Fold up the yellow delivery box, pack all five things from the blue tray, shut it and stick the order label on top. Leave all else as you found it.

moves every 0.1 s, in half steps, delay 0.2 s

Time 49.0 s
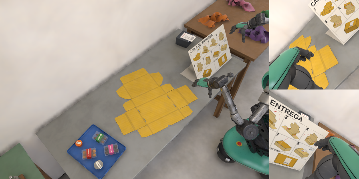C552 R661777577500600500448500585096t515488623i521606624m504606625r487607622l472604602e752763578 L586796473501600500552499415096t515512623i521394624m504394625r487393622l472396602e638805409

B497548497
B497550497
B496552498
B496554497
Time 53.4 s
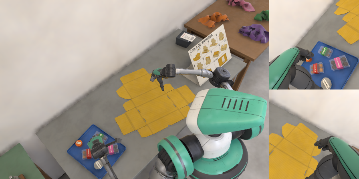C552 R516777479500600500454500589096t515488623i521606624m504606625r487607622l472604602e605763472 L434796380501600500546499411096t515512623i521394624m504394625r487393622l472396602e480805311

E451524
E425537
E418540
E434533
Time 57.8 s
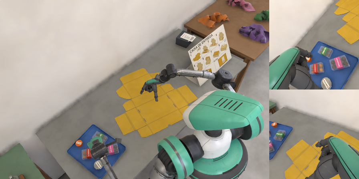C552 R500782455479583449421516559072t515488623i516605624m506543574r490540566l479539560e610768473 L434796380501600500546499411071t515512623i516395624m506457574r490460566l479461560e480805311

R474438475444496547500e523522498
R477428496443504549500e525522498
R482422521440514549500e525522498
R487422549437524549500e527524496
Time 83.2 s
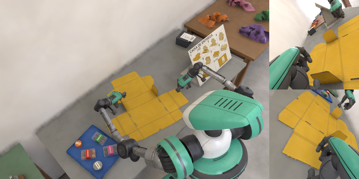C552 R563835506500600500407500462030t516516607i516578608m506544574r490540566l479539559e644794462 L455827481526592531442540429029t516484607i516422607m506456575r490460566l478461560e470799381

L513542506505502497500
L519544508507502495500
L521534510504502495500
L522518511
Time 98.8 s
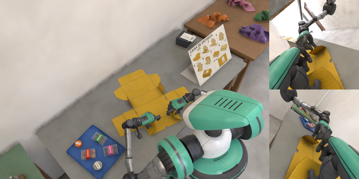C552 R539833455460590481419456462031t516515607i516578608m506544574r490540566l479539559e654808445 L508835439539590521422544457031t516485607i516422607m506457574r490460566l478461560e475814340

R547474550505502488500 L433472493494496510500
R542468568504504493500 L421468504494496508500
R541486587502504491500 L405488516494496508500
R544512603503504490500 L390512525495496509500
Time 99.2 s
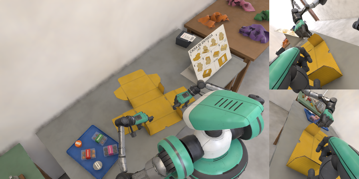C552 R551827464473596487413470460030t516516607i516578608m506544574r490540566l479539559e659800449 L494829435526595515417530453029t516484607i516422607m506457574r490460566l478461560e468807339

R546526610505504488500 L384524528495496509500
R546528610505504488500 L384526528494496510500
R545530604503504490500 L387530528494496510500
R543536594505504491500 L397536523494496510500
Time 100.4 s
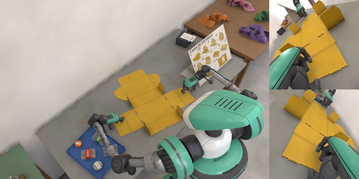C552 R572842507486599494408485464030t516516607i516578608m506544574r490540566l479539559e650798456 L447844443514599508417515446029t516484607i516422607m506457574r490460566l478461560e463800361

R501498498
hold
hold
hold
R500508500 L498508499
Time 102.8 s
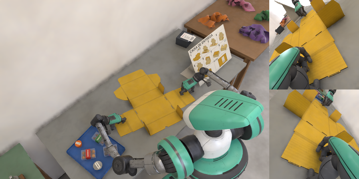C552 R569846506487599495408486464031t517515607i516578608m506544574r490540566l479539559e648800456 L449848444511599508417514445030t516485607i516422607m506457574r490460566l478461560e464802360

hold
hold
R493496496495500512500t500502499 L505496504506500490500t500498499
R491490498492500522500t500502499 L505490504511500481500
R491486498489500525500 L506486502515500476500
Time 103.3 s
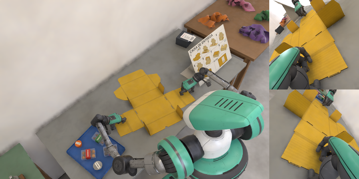C552 R569846506486599495408485464031t516515607i516578608m506544574r490540566l479539559e648800456 L450848444512599508417514445030t516485607i516422607m506457574r490460566l478461560e464802360

R493480496488500527500t500504498 L507482504517502477500
R491476495491500526500 L509478502517502477500t500496498
R491474492491500523500t500505497 L510474503514500478500t500495498
R485470490493500518500t499506497 L515472507509500484500t500494497
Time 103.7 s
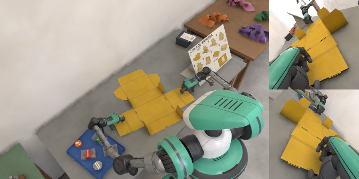C552 R568843506469594488412467466033t516513608i516578608m506544574r490540566l479539559e648802455 L450845444527595518421533448032t516487608i516422607m506457574r490460566l478461560e465803361

R479468488495500512500 L521468512506502490500t501493497
R469468484t500506497 L530468515
R463470482497498503500t500506498 L537470518t501493497
R456476478498498499500t500505498 L543478523497502500500
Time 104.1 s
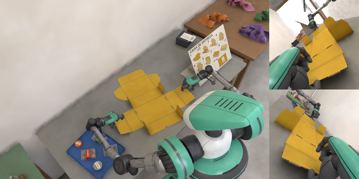C552 R567835505460591485415458468031t515515607i516578608m506544574r490540566l479539559e649802454 L451837445535591524425542450031t516485607i516422607m506457574r490460566l478461560e465803361

R451482477501498493500 L546484526495500503500
R456486481502498488500 L540486524492500509500t502501500
R471486488504500485500t501498501 L525486516490500512500t502503501
R496478502507500482500t501497501 L499478502489500517500t502505502
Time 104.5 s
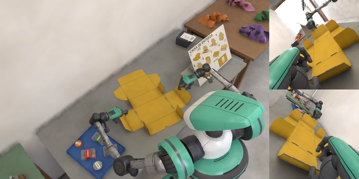C552 R560828502464592486414462467025t515521605i516578608m506544574r490540566l479539559e649801455 L458829448532592522423539449023t515478604i516422607m506457574r490460566l478461560e465803360

R519468506507500480500i500499500 L485468493489502517500
R511468459508496481500t500498501e526472504 L528466511489504517500t499504501
R488476406508494481500i500498500 L583476539491506516500
R476482383508494481500t500502500i500498499m500500499 L609484554491508516500
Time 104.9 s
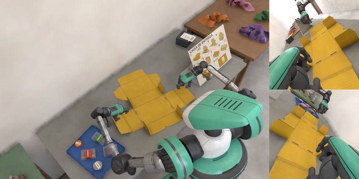C552 R561823501478597491409476465027t516519606i516578608m506544574r490540566l479539559e648797458 L458824449520597513419524447027t517482606i516422607m506457574r490460566l478461560e463800360

R473486383507492482500t500502500i500498500m500499500 L612492553491506516500
R476500393507494482500t500503500i500497500m500500499 L611504555490504518500
R478516402508496478500t501506499i501494499m500500497r500501498l500500498 L607516557490502518500
R483532415509498477500t500501500i500499500m500501500r500501500l500499500 L594534559493502515500
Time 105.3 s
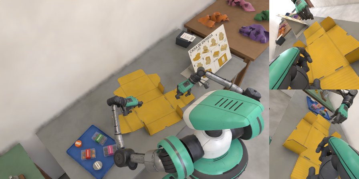C552 R557820479490599496409490460025t516520606i516576607m506544574r490540566l479539559e654795456 L478822458510599506414511450029t516484607i516422607m506457574r490460566l478461560e466801369

R486542430510500479500t501505499i501494498m500500499r500500499l500500499 L576552562495500509500
R492530459505500488500t500497501i500501501m500500502r500500501l500500501 L558572565
Rt500501500i500497500m500500501 L543578563
R498500499t500498500i500502501 L524552539
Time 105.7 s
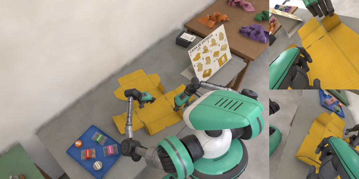C552 R554827459508600504410509458018t517524606i517570606m506544573r490540565l479539559e651797457 L500831473499600498413498451029t516484607i516422607m506457574r490460566l478461560e473802383

Rt500499500 L507520514
L497502500503500500500
L497500497
hold
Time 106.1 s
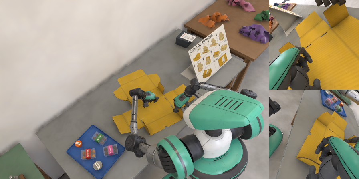C552 R553827459509600504410509458020t517522606i517571607m506544574r490540566l478539559e650797457 L505840480499600499413498451029t516484607i516422607m506457574r490460566l478461560e480803390

hold
R502500501
hold
hold
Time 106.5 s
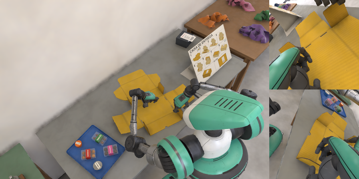C552 R553827459508600504410509458021t517522606i517572607m506544574r490540566l478539559e650797457 L504840480499600499413498451029t516484607i516422607m506457574r490460566l478461560e480803389

hold
Lt500501501i500499502
Lt501505508i500493510m500499511r500501505l501501501
Lt502513515i502483516m499488532r499499524l502503513
Lt499522515i503478514m498460547r497474550l499491538
Lt498522508i504484507m498441538r497446549l493459547
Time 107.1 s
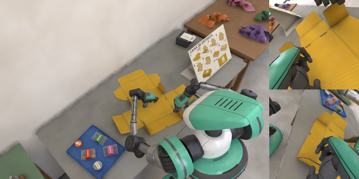C552 R553827459508600504410509458021t517522606i517572607m506544574r490540566l478539559e650797457 L504840480499600499413499451031t516485609i516420611m506457577r490460567l479461560e480803389

Lt499515502i504493502m499448519r498436530l491438530
Lt499506500i503496500m500476503r500456507l494445506
Lt499503499m500490499r501483499l498470493
Lr500493498l501489495
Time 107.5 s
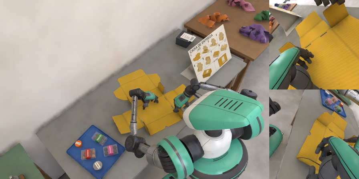C552 R553827459508600504410509458021t517522606i517572607m506544574r490540566l478539559e650797457 L504840480499600499413499451088t516508624i519398625m504412625r487426621l475440606e480803389

Lt500501500r500497499l501496498
hold
Lr500499500
hold
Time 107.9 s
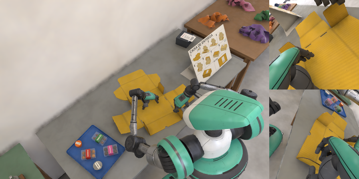C552 R553827459508600504410509458021t517522606i517572607m506544574r490540566l478539559e650797457 L504840480499600499413499451096t515512623i521396625m504394625r488394621l472398603e480803389

hold
R503510500501500498500t500501500i500499500 L500504500
R503520500501498498500 L500508500
R502522501t500504499i500496499m500500499r500500499l500500499 L500512500
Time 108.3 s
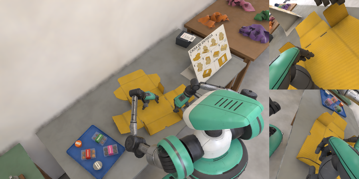C552 R553827459509600504410509458021t517522606i517572607m506544574r490540566l478539559e650797457 L504840480499600499413499451096t515512623i521396625m504394625r488393621l472396602e480803389

R502520501t501504500i500496500m500500501r500499500l501500500 L500512500
R500520500501500498500t500504500i500496500 L500510500
R501520498t501505501i501496501m500500501r500500501l500500501 L500510500
R501512498t500508501i500496501 L500512500
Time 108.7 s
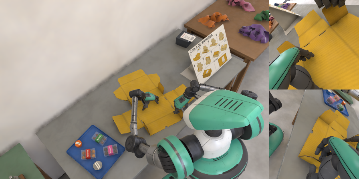C552 R554832459509599504410510457016t517525606i517568607m506544574r490540566l479539559e651798456 L504843480499600499413499451096t515512623i521396625m504394625r488393621l472396602e480804389

R500506500t500509500i500495500 L500514500
Rt500507500i500495500 L498518499
Rt501499500i501495500 L498524499
Rt500493500i500495500 L498528499m500499501
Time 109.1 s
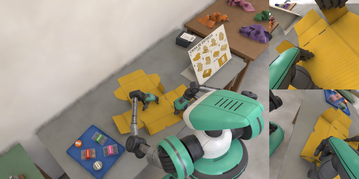C552 R554835459510599505410511457005t517534607i518563608m506544574r490540566l478539560e651799455 L504844480499600500413500451096t515512623i521396625m504394624r488393621l472396602e481804389

R500500503i501495500 L498532499i500498499
Ri501495500 L500532497m499499502
Ri501495500 Li499497499m499499503
Ri500495500
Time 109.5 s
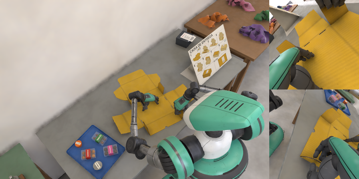C552 R554835459510599505410511457007t517528607i519557608m506544574r490540566l478539560e651799455 L504845480501600502413502451096t515513623i521397625m505394624r488393621l472396602e481805388

Rt501502499i500499499 L498532499i500496498m499498503
Rt501506498i501497497m500500498r500500498l501500498
Rt500505500i500498500m500500499r500500499l501500500 Li501500500
Rt500505501m500499500 Lt500498500m498497502
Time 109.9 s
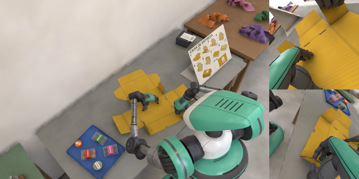C552 R554835459510599505410511457005t517528607i519553608m506544574r490540566l478539560e651799455 L504845480502600503413503451096t515513623i521394624m505395625r488393621l472396602e481805388

R498502506t500504501m500500501r500500501l500500501 Li500498499
R498502509t500503500i500501500
Rt500503498i501496498r499500500l500500499 Lm497497502
Rt500506496i501492495m500500497r500500497l500500497
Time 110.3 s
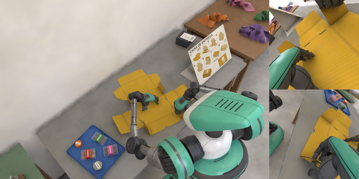C552 R554835459510599505410511457000t518534607i519552608m506543574r490540566l479539560e651799455 L504845480502600503413503451096t515513622i521397625m505394625r488393621l472396602e481805388

Rt501508495i502490494
Rm500500497r500500497l501500497 Lt499498501
Rt501510495i502490494m500500497r500500497l501501498 Lt499497501
Rm500500497r500500497l501501498
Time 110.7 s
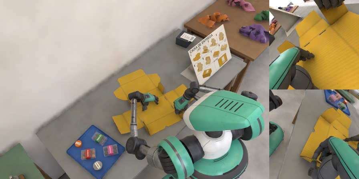C552 R554835459510599505410511457000t518535606i519551608m506543571r490540563l479539557e651799455 L504845480502600503413504451096t515512622i521399626m505394626r488393621l472396602e481805388

R495496512498500499500m500500497r500500497l500500498 Lt500496500m497497501
R488486527495500496500m500500497r500500497l500500498 Lt500496501
R482480540493500496500 Lt500495501m497497501
R480482546493502496500m500500497r500501497l500501498
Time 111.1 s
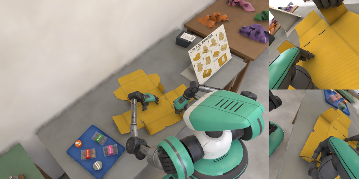C552 R554834460510599505410511457000t518535606i520551608m507544568r490540560l479540555e650799456 L504845480502600503413504451096t515512623i521399626m504394626r488393621l472396602e481805388

R477486549493502496500
R476490550493500496500 Lt501497500i500495498
R474496549494500498500m500501498r499501499l500501499 Li501494498m502502501
R475504547495502496500
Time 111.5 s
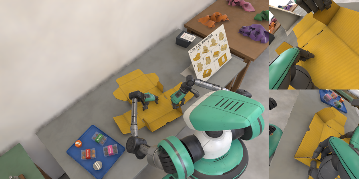C552 R550831467512599499410511457000t518536606i520550608m507544565r490541557l479541552e643799459 L504845481501600503413502450096t515509623i521398626m499390625r487393621l472396602e481805388

R477514549494502495500 Lt501498501i501494498m504504502
R479522550493502496500r500502499 Lt502498501i500497499m505505502
R480530546493502496500 Li500499500m506506502
R481538541494500495500 Li500501501m506506502
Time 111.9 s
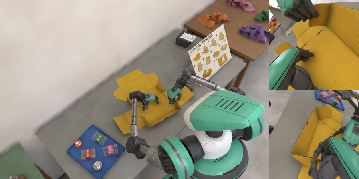C552 R544830477515599494410511457000t518535606i520550607m507545563r490542556l478542551e634798462 L504845481500600503414502450096t514509623i521393624m498390625r487393622l472396602e481805388

R486536532495500496500t500505498i501495498 Lt502498501m507507503
R493528518t499501500i500499500r500499500 Lm507507503
Rt499499500i500501500 Lm508508503
Rt499498499i499502500 Lm508509502
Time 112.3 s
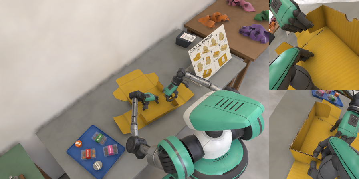C552 R541834485517598489410510457000t519535606i521549607m506545561r490543556l478542551e625797464 L504845481500600503414502450096t515510623i521395624m499390624r487393622l472396602e481805388

Rt499497499i499502500 Lt501498500m508509502
Ri500503500 Lt501498500m509510502
Rt500499501i499506501m500499504r500499503l500499501
Rt500501501i499506501m500500506r500499504l500499503 Lm506510503
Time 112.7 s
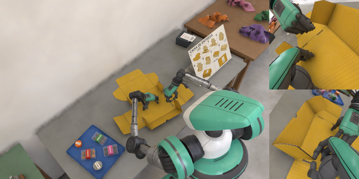C552 R541836485517598489410511457001t518532605i520552607m507545563r490542556l478542551e625798463 L504845481500600503414502450096t515510623i521395625m503391624r487393622l472396602e481805388

Rt500498501i498508500m500500506r500499508l500499503
R497500503t500500501i499506500m500500506r500499506l501498506 Lt502497501m503510503
R495490506499500504500t500497500i499506500m500499505 Lm503510503
R489474509498500512500t500495500i499508500r500500502
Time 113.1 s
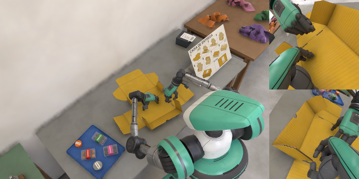C552 R541836485517598490410511457006t518531606i518560608m507544569r490541562l478540554e625798463 L504845481501600503413502450096t515510623i521395625m508393624r487393622l472396602e481805389

R488464514499500520500t500496500i499505500m500500502r500500502l500500502 Lm502510503
R495460522498500527500t499492500i499508500 Lm501510504
R517468530495502530500t499496500i499503500 Lt503497501m500510504
R549486541494504532500t499492501i499508500
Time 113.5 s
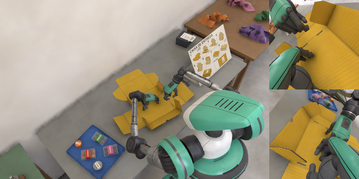C552 R539831486509599489410503457013t518527606i517567608m507543573r490540565l479539558e626797463 L505845481501600503413502450096t515510623i521396625m509393625r487393622l472396602e481805389

R575504551493504533500t500497500i500503500e572510480 Lm499510503
R593516558491504535500t499495500i500505500m500500501 Lt503498500
R601520560491504535500 Lm498510502
R598522557491504535500t499497500i499503500
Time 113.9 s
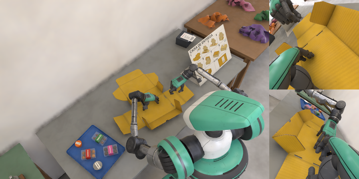C552 R550827495481597485412476460024t517520607i517574608m507544574r490540566l478539559e637799461 L505844481502600503413503451096t515510623i521395625m508393626r487393622l472396602e481805388

R582528549493504530500i499502500 Lm498510503
R555538531496504520500 Lm497510503
R527548515497502510500
R502556501 Lm497510503
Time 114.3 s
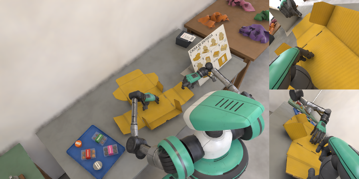C552 R569831506457588481419453465029t516517607i516577608m507544575r490540566l478539559e647802455 L505844481501600503413503451096t515510622i521395625m507393625r487393622l472396602e481805388

R491550495 Lt504498501m496510503
R487532494
hold
R485504496 Lm497506502
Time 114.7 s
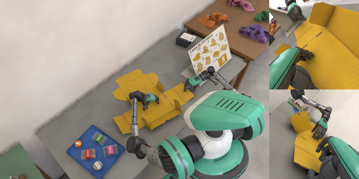C552 R572841507454587481420451466031t515515607i516577608m507544575r490540566l478539559e646804454 L505844481502600503413503452096t516511622i521395625m505397626r487393622l472396602e481805388

Lm497505502
Rt501503499 Lm497504502
hold
Rt501504499 Lm497503502
Lt502498500m497502502
hold
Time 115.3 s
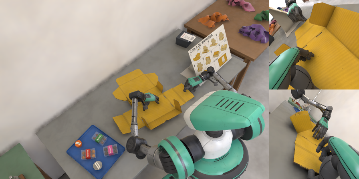C552 R571841507455587481420451465031t516515607i516577608m507544575r490540566l478539559e646805454 L505844480502600503412503452096t516510623i521395625m504397625r487393622l472396602e481805388

R466494497t501504499 Lm497501502
R439476501 Lm497501502
R429458497500496500500t499505499 Lm498498502
R436444492501492498500e478484520 Lm500493502
R441440486500490497500t497504499 Lt500499501m500489502
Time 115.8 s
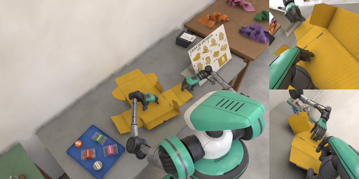C552 R567838507455587481420451465030t518515607i516577608m507544575r490540566l478539559e643804455 L504844480502600503413503451095t517509622i521395625m502402625r487393622l472396602e481805388

R452434491501490496500t499499500 Lm500487501
R454440487501492496500t499497501 Lt499500500m501486500
R449446480502496494500 Lm501484500
R442456472502498494500 Lt498500500m502482500
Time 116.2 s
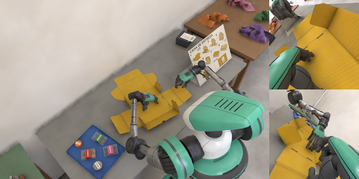C552 R554823503459589479422454458027t516518606i516578608m507544575r490540566l478539559e638801459 L504844480501600503413503450093t517508624i521395625m502403626r487393622l472396602e481805388

R439464469502500494500 Lt498500500m502481499
R435474468502500494500 Lm503480499
R432482466502500494500 Lt498500500m503479498
R429492466502500494500 Lm503485498
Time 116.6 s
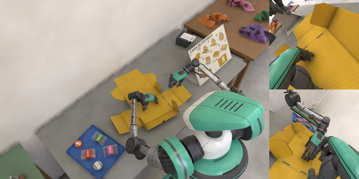C552 R542813496464591480420459456029t515516607i516578608m507544575r490540566l478539559e634799462 L503844480501600503413503450096t517508623i521395625m503397626r487393622l472396602e480805388

R430500465502500494500e466496506 Lm502493498
R430508465502500494500 Lt499497500m501498499
R432516466504500495500 Lm501502500
R459494481508500488500 Lm501504501
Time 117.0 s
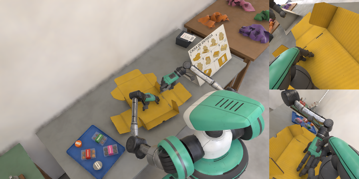C552 R527812488468593482418464455029t515516607i516578608m507544575r490540566l478539559e626798463 L504845480500600501413500450096t516511623i521395625m505380623r487393622l472396602e481805389

R497452503512500476500 Lm501507502
R517444511516502469500 Lm500510503
R518466510517502467500 Lt498497501m500513504
R509486508512500476500 Lm500516504
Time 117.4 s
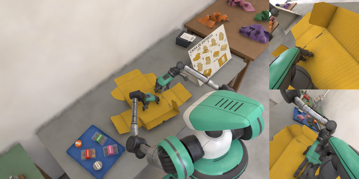C552 R522806485481598490414478453029t515516607i516578608m507544575r490540566l478539559e619794465 L504845480499600501413500450096t516510622i521395624m505379622r487393622l472396602e481805389

Li500498499m500518504
R499502504 Lm500520504
Li501496498m500522503
Lm501523503
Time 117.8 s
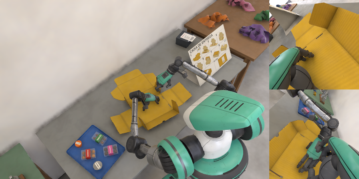C552 R524803486494600497412494452029t515516607i516578608m507544575r490540566l478539559e617787469 L505845480500600501413501451096t515512622i520396625m504382623r487393622l472396602e481805389

Li501494498m501523503
Lm501522503
R496504502 Li502494497m500522503
Lm500522504
Li500501500
